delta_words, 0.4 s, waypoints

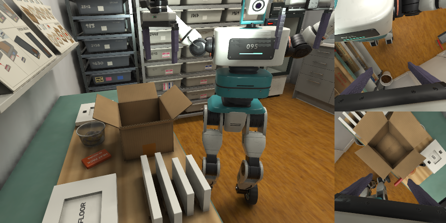R -31 160 798, 0 100 0, -78 0 63, 128. L 488 125 772, 0 100 0, 99 0 -15, 128. Base. Camera 488, -2 45 89, 100 3 0

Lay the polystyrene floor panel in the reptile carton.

R right 0 tipaway 0 L away 1 tipaway 0 B539500499
